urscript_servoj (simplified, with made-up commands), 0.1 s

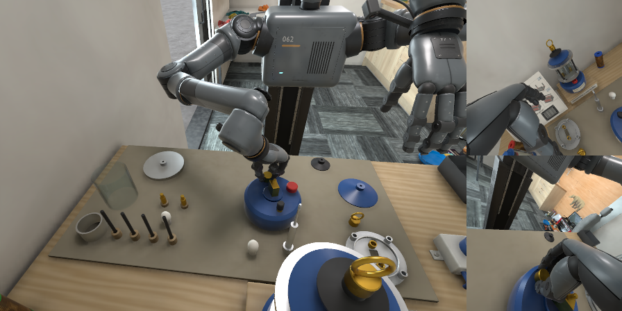R joints 52 55 -45 101 110 -89 -73, 498 -125 92, 1 0 -100, -59 81 -1, 18, tips 16 29 123, 25 64 124, 6 63 124, -14 43 56. L joints 94 60 -60 89 -104 85 -130, 600 80 340, 0 0 -100, -100 0 0, 96, tips 17 13 122, 29 -106 123, 6 -107 125, -18 -107 121. Torso joints 651. Base. Camera 952 -176 562, -75 -7 -66, -8 100 -2
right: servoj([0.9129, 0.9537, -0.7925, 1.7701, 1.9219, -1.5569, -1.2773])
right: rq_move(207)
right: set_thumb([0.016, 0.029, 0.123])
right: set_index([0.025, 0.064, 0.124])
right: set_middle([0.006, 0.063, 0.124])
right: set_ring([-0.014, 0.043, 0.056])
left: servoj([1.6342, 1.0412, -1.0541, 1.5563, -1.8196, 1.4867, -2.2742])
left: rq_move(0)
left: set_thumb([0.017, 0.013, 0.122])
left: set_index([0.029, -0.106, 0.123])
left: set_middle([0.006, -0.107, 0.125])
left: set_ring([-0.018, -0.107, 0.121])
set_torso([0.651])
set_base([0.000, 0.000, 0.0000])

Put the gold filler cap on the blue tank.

right: servoj([0.8081, 1.0800, -0.7609, 1.9314, 1.8345, -1.2840, -0.9270])
right: rq_move(245)
right: set_thumb([0.018, 0.046, 0.118])
right: set_index([0.024, 0.054, 0.121])
right: set_middle([0.006, 0.056, 0.122])
right: set_ring([-0.013, 0.043, 0.056])
left: servoj([1.6335, 1.0384, -1.0557, 1.5522, -1.8211, 1.4850, -2.2757])
